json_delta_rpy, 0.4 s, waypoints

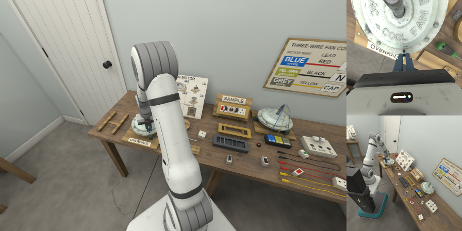R 530 -92 82, 1 0 -100, -32 -95 0, 8. Base. Head -35 43. Camera -8 102 706, 60 -42 -68, -57 -82 0

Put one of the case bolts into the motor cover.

{"arm": {"position": {"x": -1.1, "y": 0.0, "z": -7.3}, "rotation": {"roll": 0.4, "pitch": -0.3, "yaw": 0.0}, "grip": 0.00}, "base": {"forward": -0.3, "left": 0.0, "turn_left": 0.0}}
